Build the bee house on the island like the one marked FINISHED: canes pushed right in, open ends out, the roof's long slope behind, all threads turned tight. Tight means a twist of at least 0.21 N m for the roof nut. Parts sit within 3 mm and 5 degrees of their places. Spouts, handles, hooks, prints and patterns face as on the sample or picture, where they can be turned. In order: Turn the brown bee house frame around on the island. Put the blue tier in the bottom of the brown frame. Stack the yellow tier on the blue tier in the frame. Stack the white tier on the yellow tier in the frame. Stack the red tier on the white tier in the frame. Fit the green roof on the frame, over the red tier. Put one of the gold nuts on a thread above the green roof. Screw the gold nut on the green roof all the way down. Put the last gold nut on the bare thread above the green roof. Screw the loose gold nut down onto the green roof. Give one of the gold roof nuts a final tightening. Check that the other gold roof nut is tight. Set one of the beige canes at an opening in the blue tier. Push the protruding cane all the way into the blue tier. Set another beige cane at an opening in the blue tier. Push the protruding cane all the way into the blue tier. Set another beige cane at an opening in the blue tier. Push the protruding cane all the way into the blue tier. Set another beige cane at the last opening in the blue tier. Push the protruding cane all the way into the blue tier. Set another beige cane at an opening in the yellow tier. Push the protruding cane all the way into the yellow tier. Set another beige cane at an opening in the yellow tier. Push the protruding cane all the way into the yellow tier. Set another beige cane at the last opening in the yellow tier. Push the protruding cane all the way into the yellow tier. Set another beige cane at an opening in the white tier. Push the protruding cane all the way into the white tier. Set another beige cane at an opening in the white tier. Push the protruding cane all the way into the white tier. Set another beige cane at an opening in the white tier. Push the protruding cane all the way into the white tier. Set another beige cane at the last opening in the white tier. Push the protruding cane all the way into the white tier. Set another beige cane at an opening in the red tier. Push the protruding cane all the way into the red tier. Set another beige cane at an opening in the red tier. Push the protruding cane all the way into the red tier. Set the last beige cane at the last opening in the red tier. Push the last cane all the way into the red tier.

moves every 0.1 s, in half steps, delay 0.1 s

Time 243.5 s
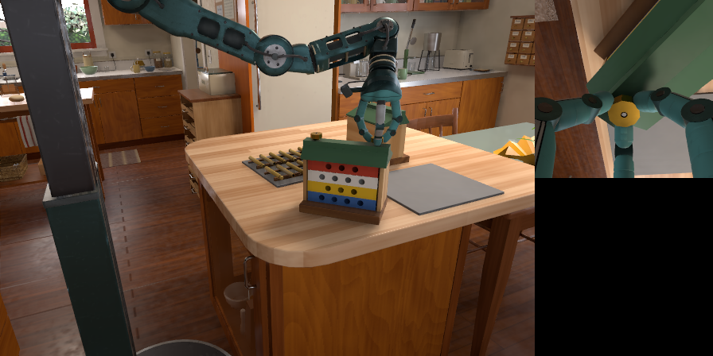C521 R570561474499600500509500600025t500479651i518510651m482510651e507515488

R500498500502400500500t500499500i500500499m499501500
R498500500500398500500
R500502498500400498500
R500502498500400498500t500500499
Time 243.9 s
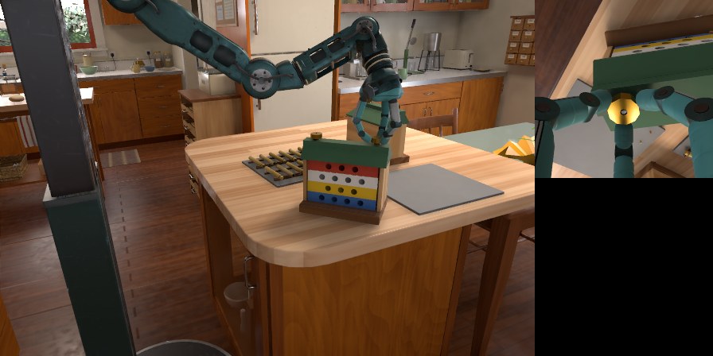C521 R570561474499600500439500579028t500478651i519511651m481511651e499528486

R500500500500400500500
R500500500500406500500
R500500498500442500500
Ri498499499
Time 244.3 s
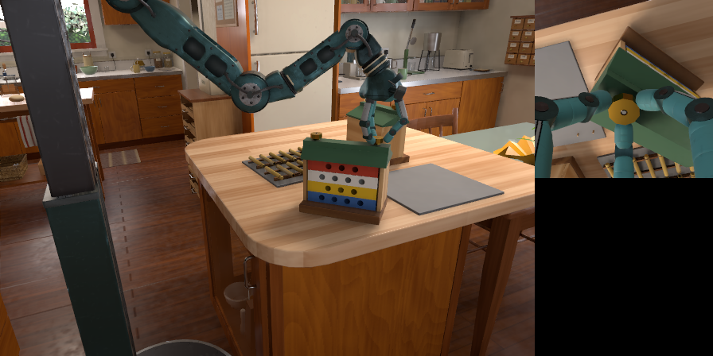C521 R570561474500600500404500529028t500478650i519511651m480511651e495533481

R500500500502498500500
hold
R500500500500500500500
Rt500497502i503502502m498501501
R500502500500504500500t500500502i504502502
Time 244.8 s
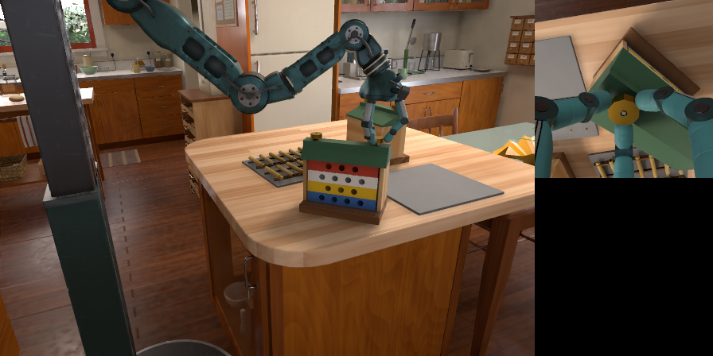C521 R570561474500600500404500527028t500478650i519511650m480511651e494533481

R500502502500508500500m498501501
R500502502500510500500t500503501
R500502500500516500500t500503499i494496498m506497498
R500500500500548500500t500513494i481489491m519489491
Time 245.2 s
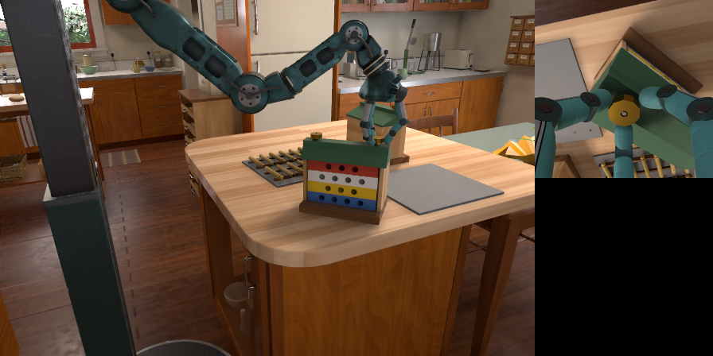C521 R570561474500600500406500535030t500479652i521512652m479512652e495533482

R500500500500582502500t500501500i497498500m503498500
R500498500500598500500t500504499i497498499m504497498
R500498500498602500500t500513494i486492492m515491491
R502500500498604500500t500522488i475485484m526485483
